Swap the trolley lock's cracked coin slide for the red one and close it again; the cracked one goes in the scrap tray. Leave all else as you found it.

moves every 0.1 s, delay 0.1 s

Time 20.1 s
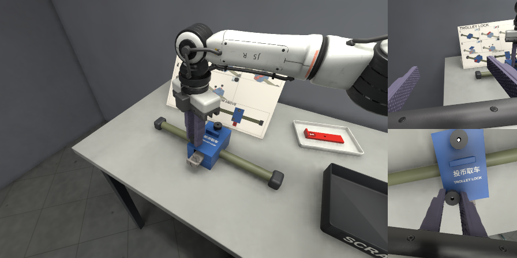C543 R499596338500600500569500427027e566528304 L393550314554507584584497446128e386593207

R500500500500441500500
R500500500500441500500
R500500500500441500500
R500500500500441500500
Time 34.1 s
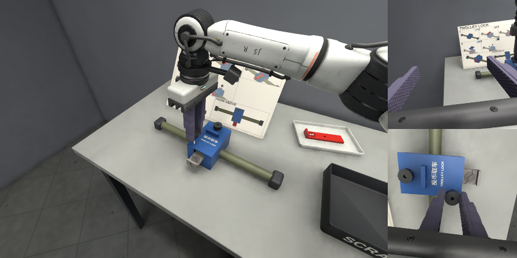C543 R499590338500600500437500422027e566531304 L393550314554507584584497446128e386593207

R488495504500531500500
R487501504500543500500
R486505505500549500500
R486507505500550501500
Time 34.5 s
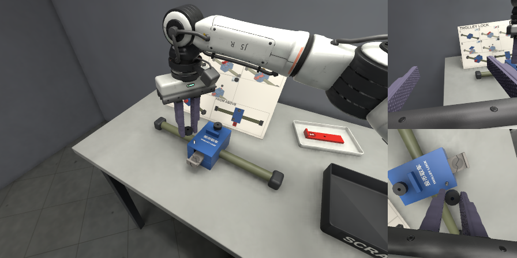C543 R494589340500600500406500465027e560530304 L393550314554507584584497446128e386593207

R487508505500550501500
R488509504500551500500
R489510503500551500500
R490511504500551500500
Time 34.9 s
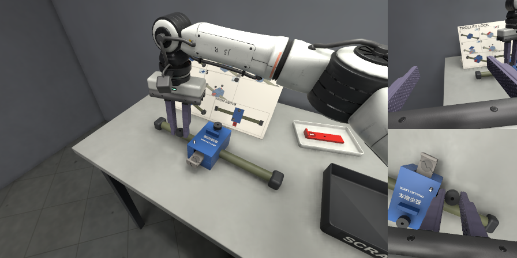C543 R488593342500600499408500539027e554531304 L393551314554507584584497446128e386593207

R491512504500551501500
R491513503501550501500
R492514502501550500500
R493516502500549500500e492504499
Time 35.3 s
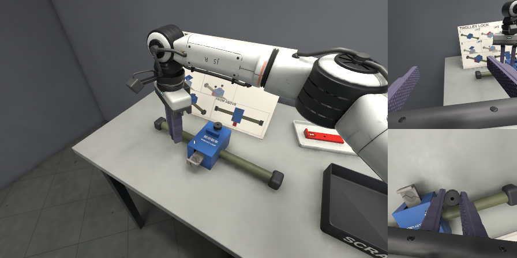C543 R484598343499600500461500592027e549534304 L393550314554507584584497446128e386593206

R496523502500541501500
R498529501500530501500
R499528501500516500500
R499520501500505500512
